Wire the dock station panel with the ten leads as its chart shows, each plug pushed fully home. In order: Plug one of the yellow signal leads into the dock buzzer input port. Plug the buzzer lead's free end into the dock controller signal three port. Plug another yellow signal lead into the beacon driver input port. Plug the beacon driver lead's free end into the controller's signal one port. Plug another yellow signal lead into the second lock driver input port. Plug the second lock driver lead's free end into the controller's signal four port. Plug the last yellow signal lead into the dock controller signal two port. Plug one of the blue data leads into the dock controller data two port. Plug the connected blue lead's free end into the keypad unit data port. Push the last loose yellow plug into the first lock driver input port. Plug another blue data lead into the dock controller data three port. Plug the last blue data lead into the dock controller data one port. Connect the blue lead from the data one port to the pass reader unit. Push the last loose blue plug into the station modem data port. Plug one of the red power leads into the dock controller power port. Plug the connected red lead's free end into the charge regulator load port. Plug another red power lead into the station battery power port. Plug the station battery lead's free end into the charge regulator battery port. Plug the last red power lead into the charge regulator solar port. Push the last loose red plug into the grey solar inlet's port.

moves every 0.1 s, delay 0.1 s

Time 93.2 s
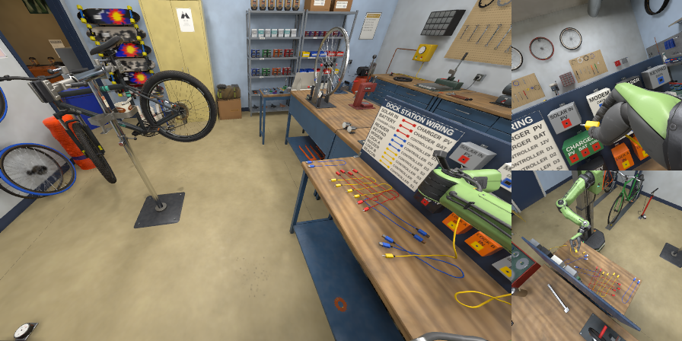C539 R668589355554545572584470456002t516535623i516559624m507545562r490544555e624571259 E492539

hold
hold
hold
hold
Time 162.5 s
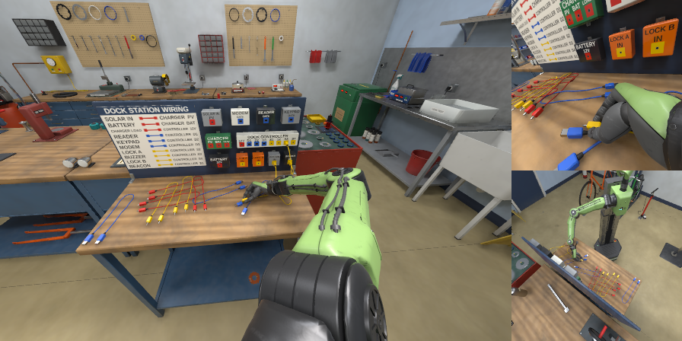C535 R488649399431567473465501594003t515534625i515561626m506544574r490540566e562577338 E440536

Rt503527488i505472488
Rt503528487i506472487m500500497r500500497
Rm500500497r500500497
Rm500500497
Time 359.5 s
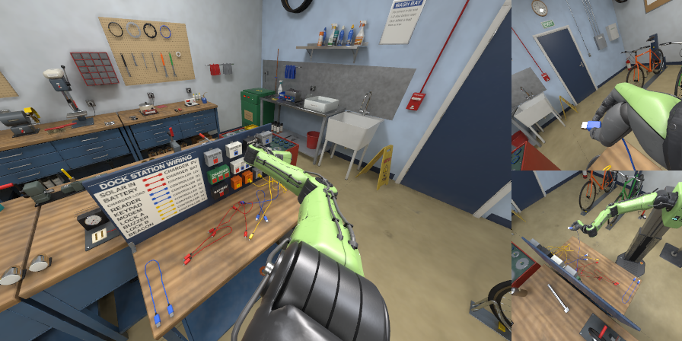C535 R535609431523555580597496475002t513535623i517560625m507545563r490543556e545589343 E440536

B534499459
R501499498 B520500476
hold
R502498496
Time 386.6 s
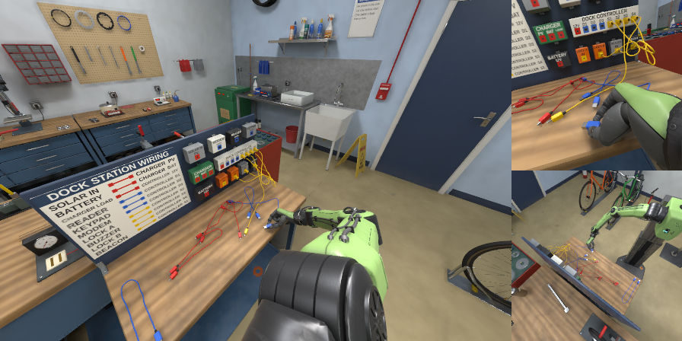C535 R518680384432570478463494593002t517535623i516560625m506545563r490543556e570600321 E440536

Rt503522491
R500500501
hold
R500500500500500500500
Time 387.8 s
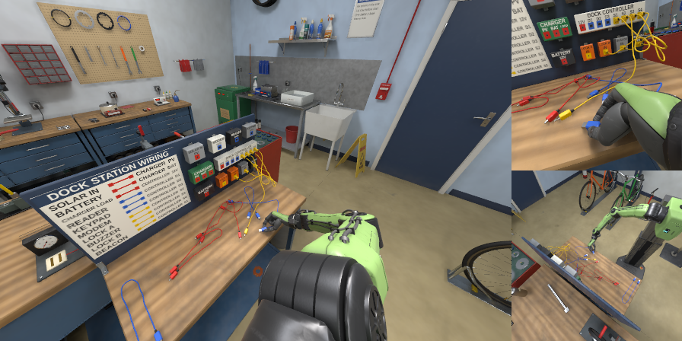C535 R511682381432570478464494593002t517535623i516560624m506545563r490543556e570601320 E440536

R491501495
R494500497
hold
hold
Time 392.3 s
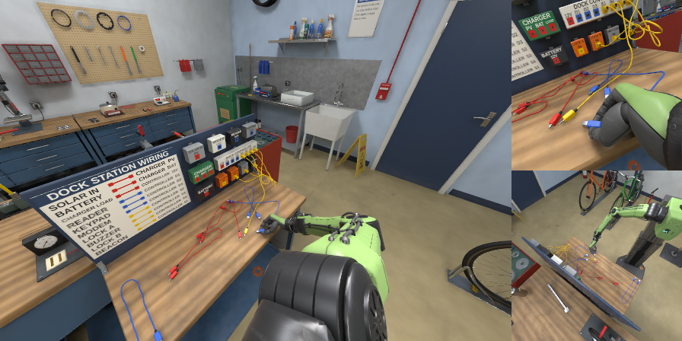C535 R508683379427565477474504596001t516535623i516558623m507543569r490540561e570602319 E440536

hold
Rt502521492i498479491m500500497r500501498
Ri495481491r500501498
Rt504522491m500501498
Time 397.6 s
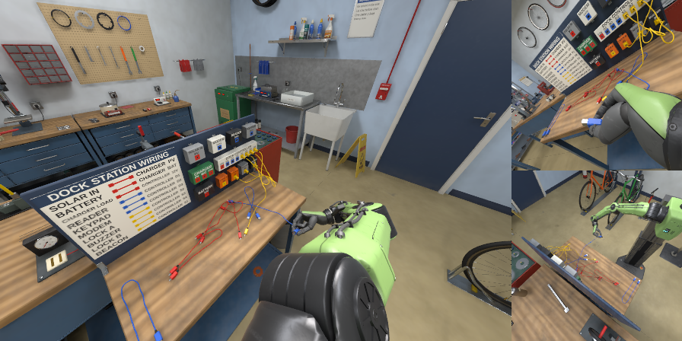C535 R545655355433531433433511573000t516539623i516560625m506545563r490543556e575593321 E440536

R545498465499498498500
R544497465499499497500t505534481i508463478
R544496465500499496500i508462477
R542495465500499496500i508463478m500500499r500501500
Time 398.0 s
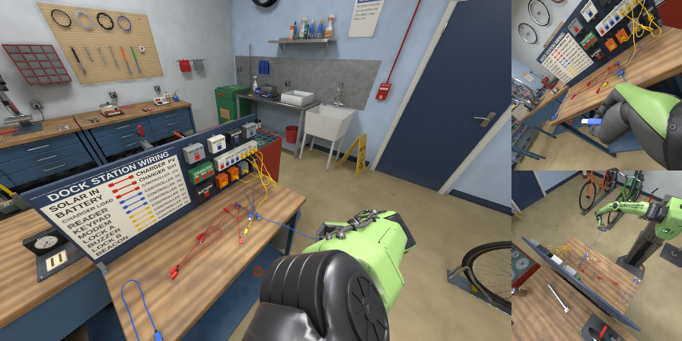C535 R566654340435532431432515572000t516539623i516560625m506545563r490543556e581593314 E440536

R533494472500500497500t503527487i506469485m500501499r500501499
R522495481500500497500t502520492i504476490m500501498
R510497491t501515494i503481492
R502499497t502515494m500499500
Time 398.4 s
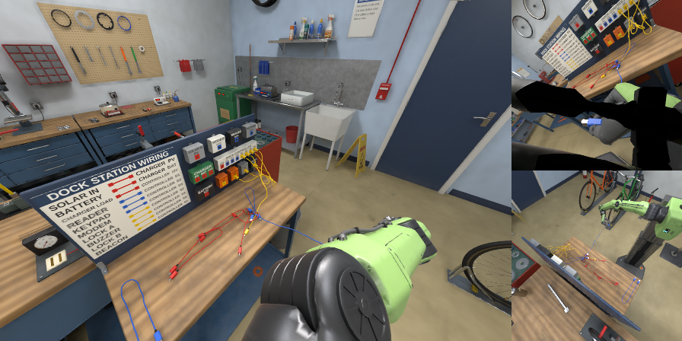C535 R581652329437536431433518572000t515538623i517561625m506546562r490544555e585591308 E440536

Rm500500501
hold
hold
hold
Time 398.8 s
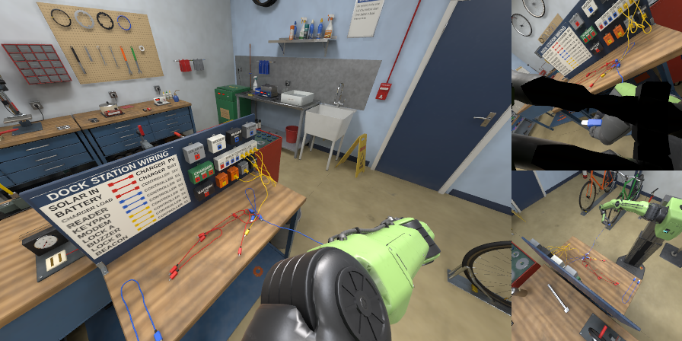C535 R582652328437536431433519571001t514537623i516560625m506545562r490544555e586591307 E440536

hold
hold
hold
hold
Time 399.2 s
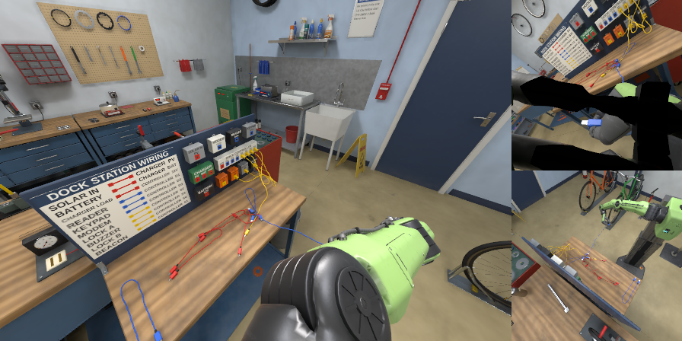C535 R581651328437536431432519571001t515537623i516560625m506545562r490544555e586591307 E440536

hold
hold
hold
B500500504
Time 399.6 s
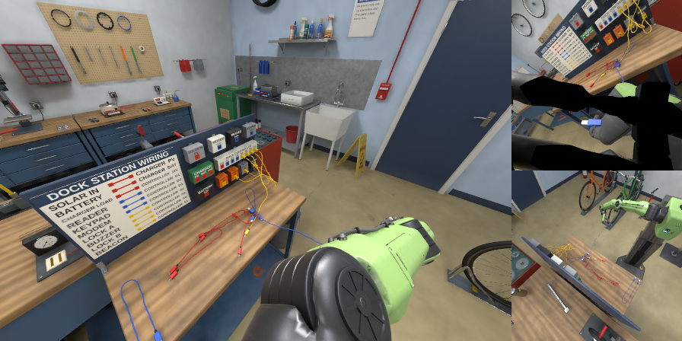C535 R581651328437536431432519571001t515537623i516560625m506545562r490544555e586591307 E440536

B500500512
B501500521
B501500529
R498499501 B501500536
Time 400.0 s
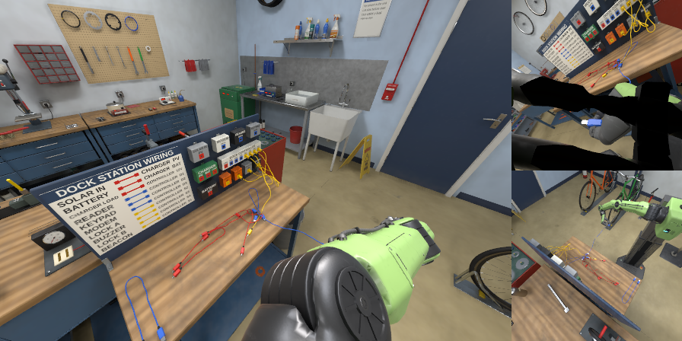C535 R581652328437536431432518571001t515537623i516560625m506545562r490544555e585591308 E440536

B501500544
B501500550
B501500557
R499500500 B501500563
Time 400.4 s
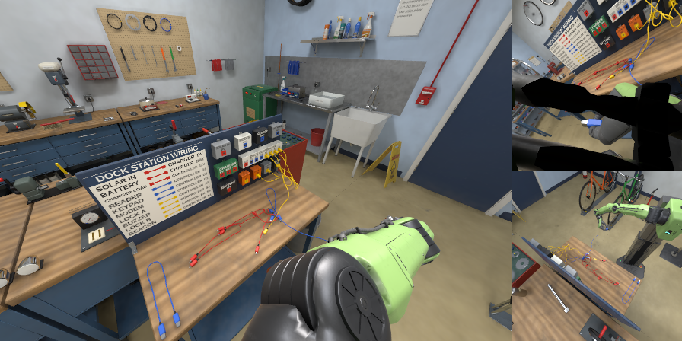C535 R581651328437536431432519571001t515537623i516560625m506545562r490544555e586591308 E440536

B502500568
B502500571
B501500575
B501500578
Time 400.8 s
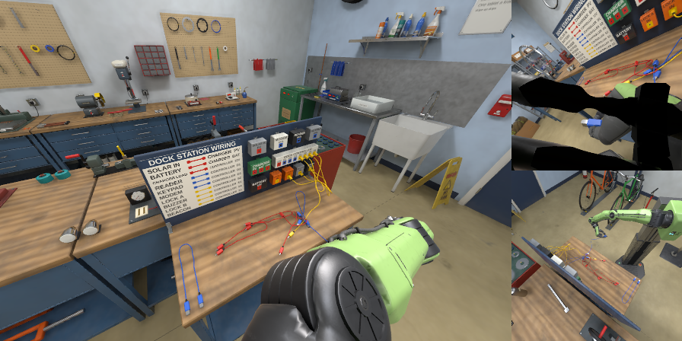C535 R581651328437536431432519571001t515537623i516560625m506545562r490544555e586591307 E440536

B502500581
B502500582
B501500581
R499500500 B501501581
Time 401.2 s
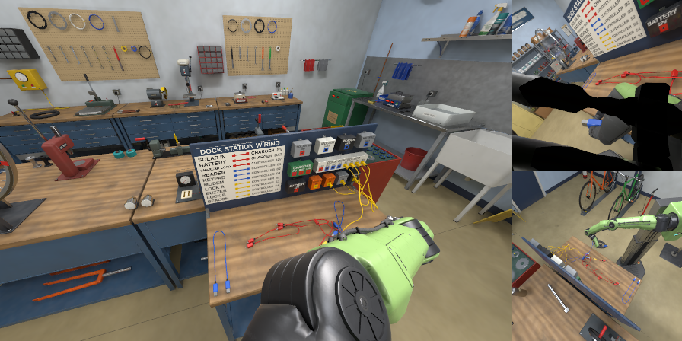C535 R581651328437536431432519571001t516537623i516560625m506545562r490544555e586591308 E440536

B502501580
B502501577
B501501573
B501501570
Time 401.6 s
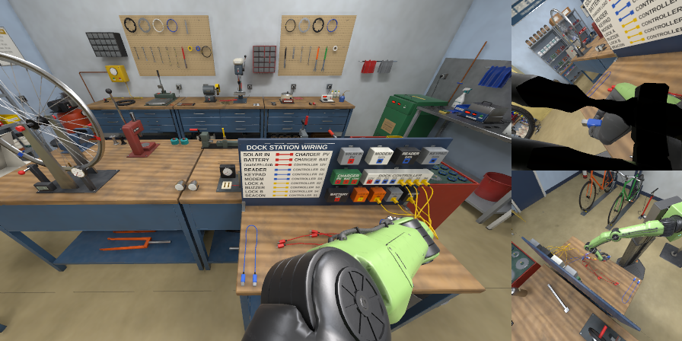C535 R581652328437536431432519571001t516537623i516560625m506545562r490544555e586591308 E440536

B501501565
B501501559
R500499499 B501501554
B501501547
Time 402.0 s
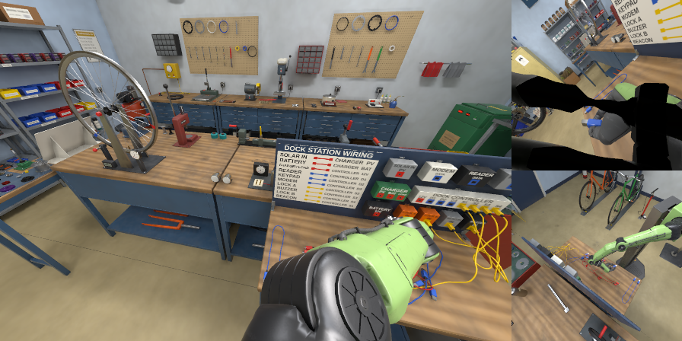C535 R581652328437536431432519571001t516537623i516560625m506545562r490544555e586591308 E440536

B500501540
R501500499 B500501532
B500501525
B500501516
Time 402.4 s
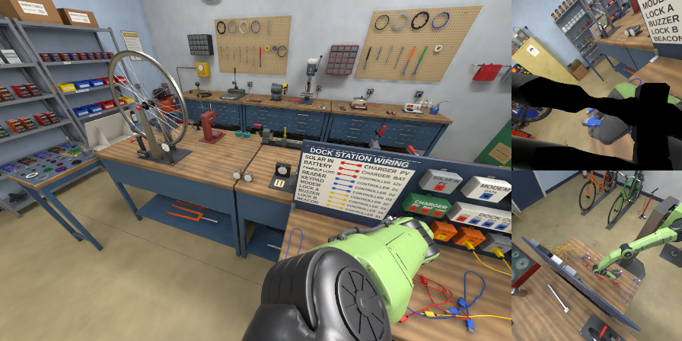C535 R581651328437536431432519571001t516537623i516560624m506545562r490544555e586591307 E440536

R501499499 B500501507
B497501500
R500500499 B490501496
B482501494
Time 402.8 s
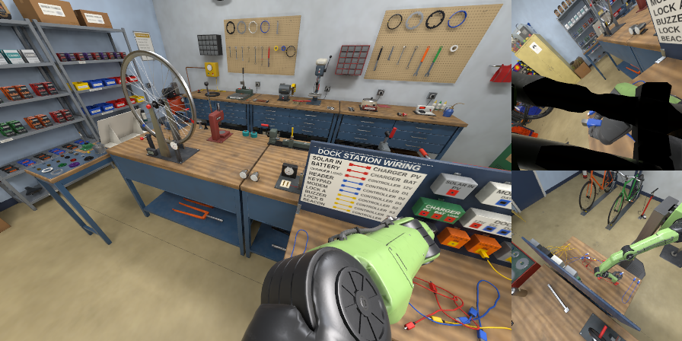C536 R582651328437536431433519571001t516537623i516560624m506545562r490544555e586591307 E440536

B473501494
R502500498501500500500 B466501493
B459500491
B452500488
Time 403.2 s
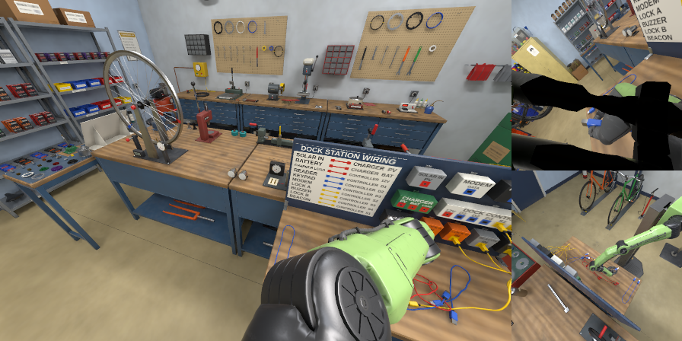C535 R582652328437536431432519571001t516537623i516560624m506545562r490544555e586591307 E440536

B446500484
B441500480
R502499498 B437500477
B434501474
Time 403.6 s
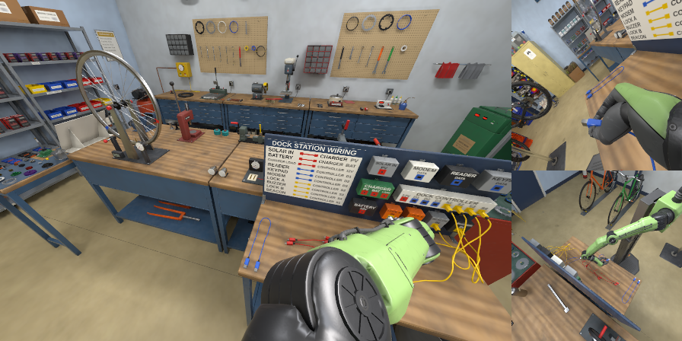C535 R582652328437536431432518571001t516537623i516560624m506545562r490544555e586591307 E440536

B432501471
B431501471
B431501471
B432501470
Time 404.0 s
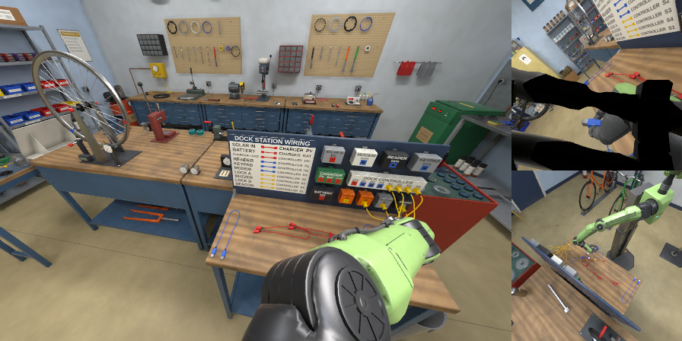C535 R582651328437536431432518571001t516537623i516560624m506545562r490544555e586591307 E440536

B434501470
B437501471
B441500473
B446500475
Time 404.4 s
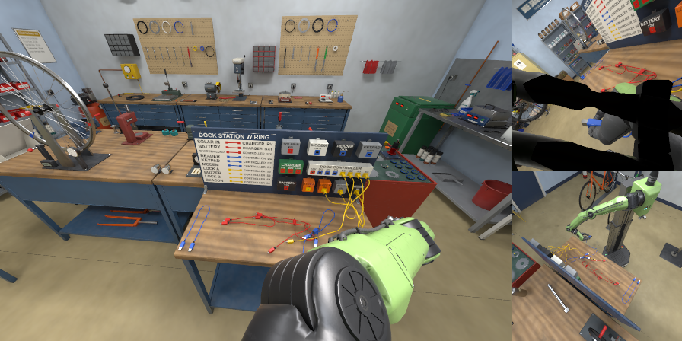C535 R581652328437536431432518571001t516537623i516560624m506545562r490544555e585591307 E440536

B453500476
Rt500517493i503482493m500500501r500500501 B460500479
B466500483
B474500486
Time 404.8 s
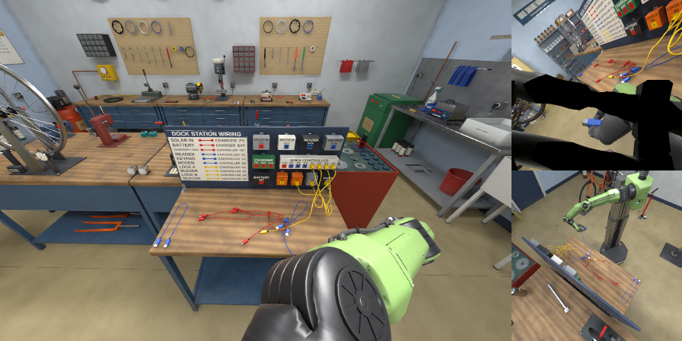C535 R581652328437536431432518571001t516537623i516560625m507545562r490544555e585591308 E440536

B482500490
B491500495
hold
hold
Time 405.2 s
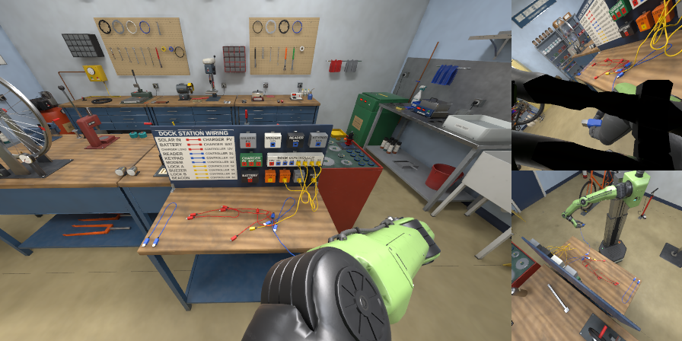C535 R581652328437536431432518571001t515537623i516560625m507545563r490544556e585591308 E440536

hold
hold
hold
hold
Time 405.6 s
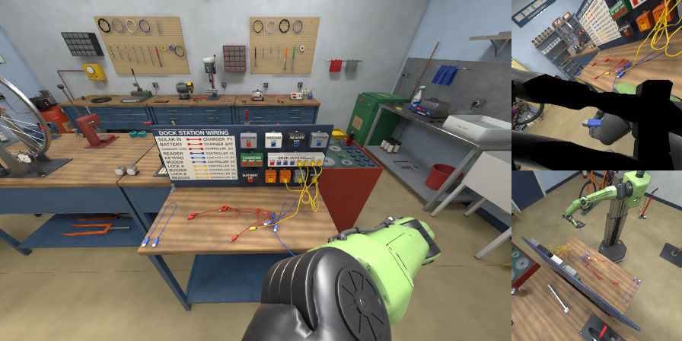C535 R582651328437536431432518571001t515537623i516560625m507545563r490544556e586591307 E440536

hold
hold
hold
hold
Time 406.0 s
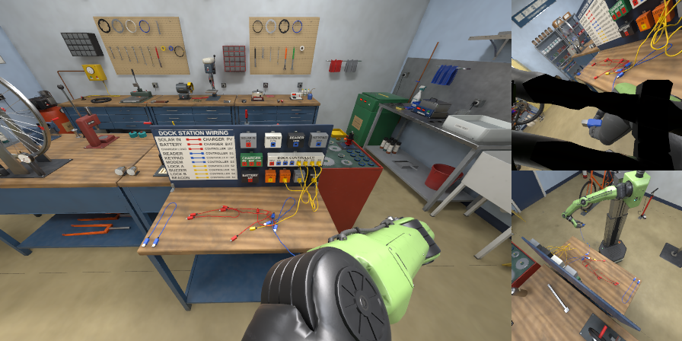C535 R582651328437536431432518571001t515537623i516560625m507545563r490544556e586591307 E440536

hold
hold
R500500500
R500504500e500504500
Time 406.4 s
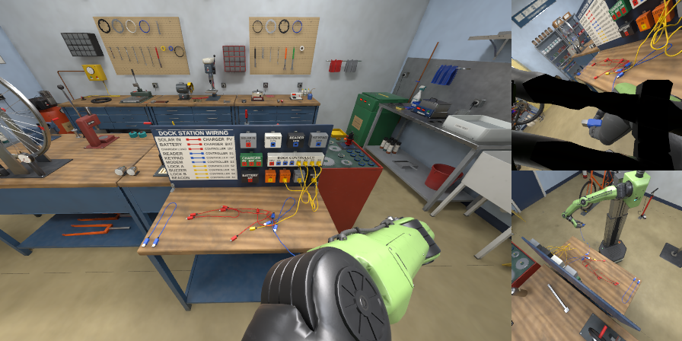C535 R582651328437536431432518571001t515537623i516560625m507545563r490544556e586591307 E440536

R500511499e500512500
R500519499e500518499
R500525500e500522499
R500526501e500523499
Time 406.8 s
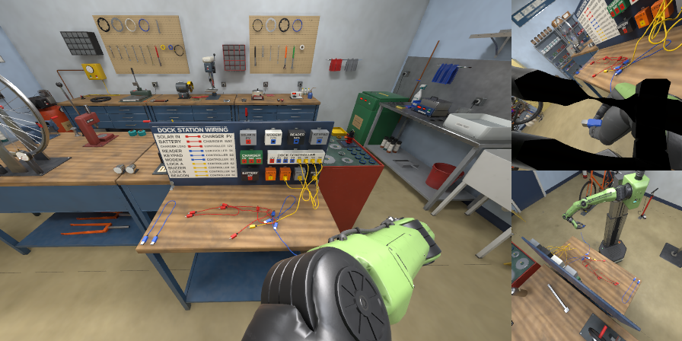C535 R581652328437536431433518572001t515537623i516560625m507545563r490544556e586589307 E440536

R501524501e500522500
R501523500e500522500
R501521500e500522500
R501514501e499519501
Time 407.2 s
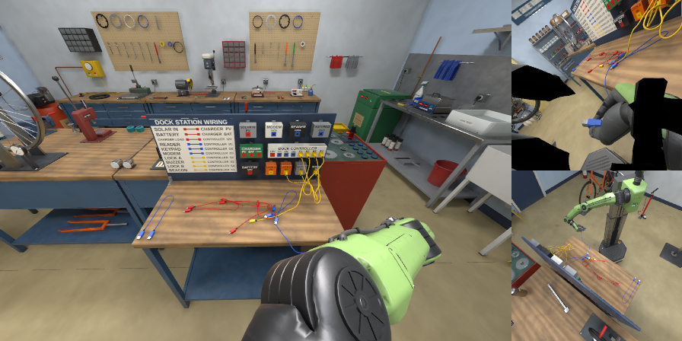C535 R581653327437537432433518572001t515537623i516560625m507545563r490544556e586590307 E440536

R500505501e499510501
Re500502500
R499500499
hold
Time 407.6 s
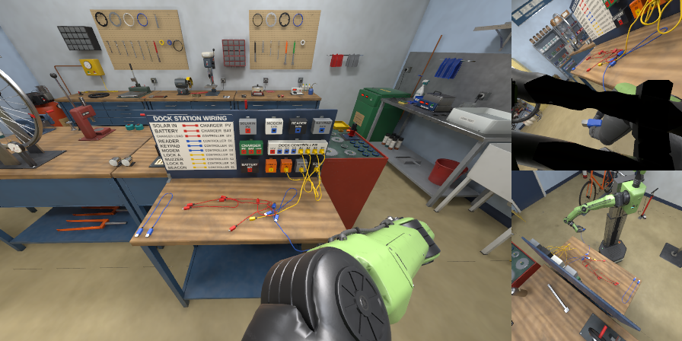C535 R582652328437536431432518571001t515537623i516560625m507545563r490544556e586591307 E440536

hold
hold
hold
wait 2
R493497510504496501500t502517494
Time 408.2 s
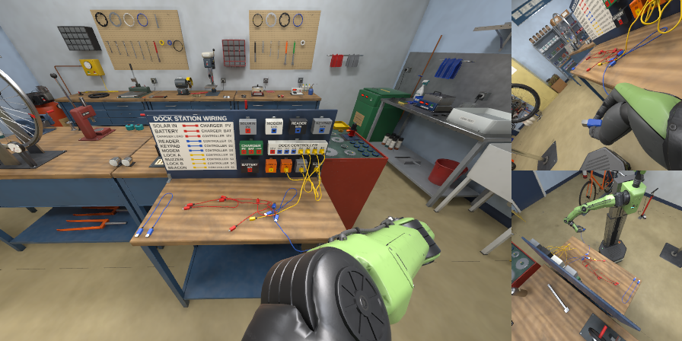C535 R582652328437536431433518571001t515537623i516560625m507545563r490544556e586591307 E440536

R486494522509492502500
R478490534514487503500
R472486540518484504500
R469482541520482505500
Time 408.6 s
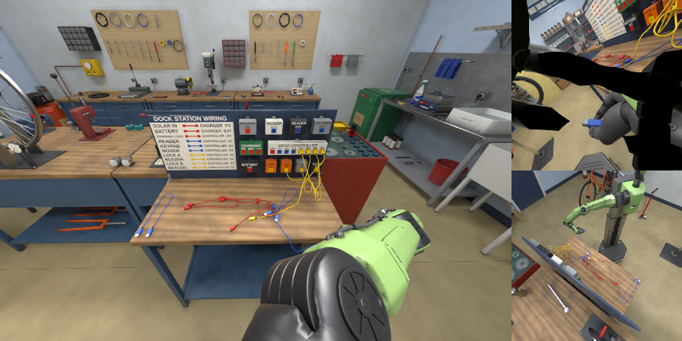C535 R576649336444544430424508565001t515537623i516560625m507545563r490544556e583589314 E440536

R469481539521483505500t503522491i504478491
R470481536521483505500t503526488i505474488
R470481534521483505500t504530486i506470485
R469480532521484506500t504533483i507466482
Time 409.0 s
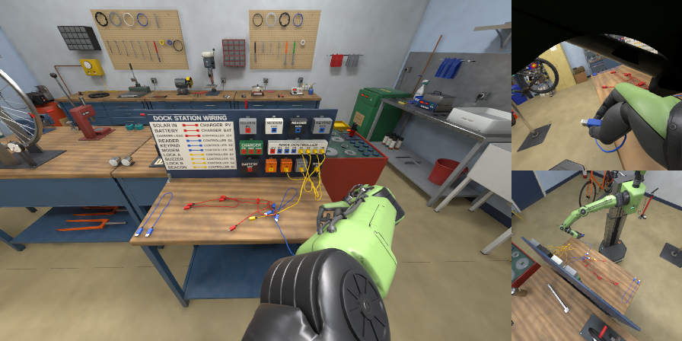C535 R564642354459562433410485541001t515537623i516560625m507545563r490544556e575582327 E440536

R470480531521484506500t505536479i508463478
R471480529521483506500t505538477i508462476
R471480527520483506500t505538478
R472480525520484506500t505537478
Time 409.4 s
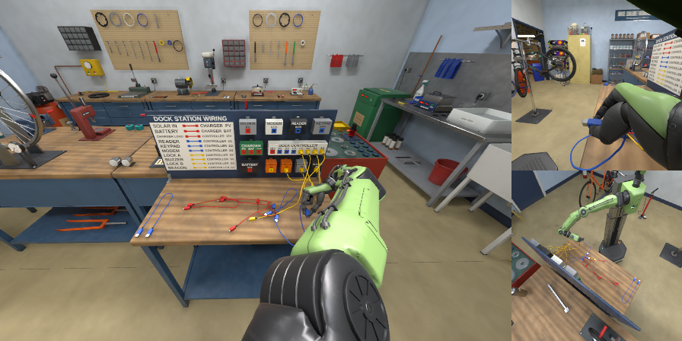C535 R551634368469578446406468509000t515538623i516560625m507545563r490544556e567574336 E440536

R473481523521484506500
R473482521521483507500
R474483519520483507500
R476485519520483507500
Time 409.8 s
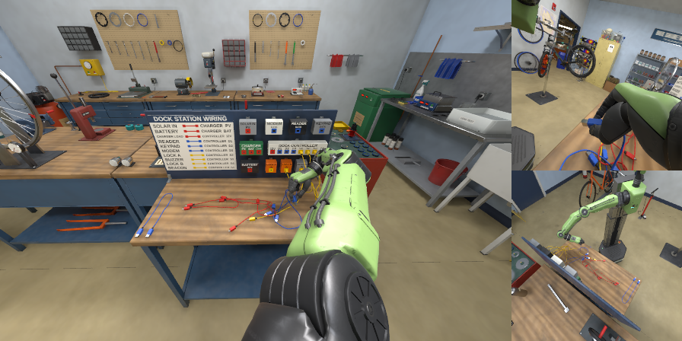C535 R539627379472590465411462474000t515538623i516560625m507545563r490544556e558566342 E440536

R478487519520483507500
R480489517520484507500t505533482i507464479
R482490515520484508500t504529485i506467483
R485493513520483508500t503523490i505474488m500500499r500500499
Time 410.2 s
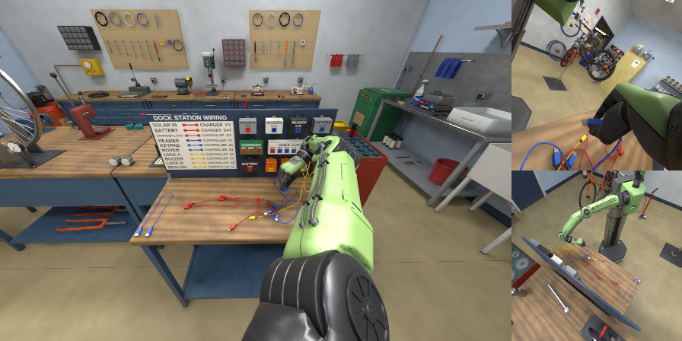C536 R529620388469594486426467441000t515538623i516560625m507545563r490544556e551560346 E440536

R489497513520483507500t502518493i503479491
R492501513520483507500t502515494i504481492
R496505512521483507500t502516494
R501507512521483507500m500500501r500500501
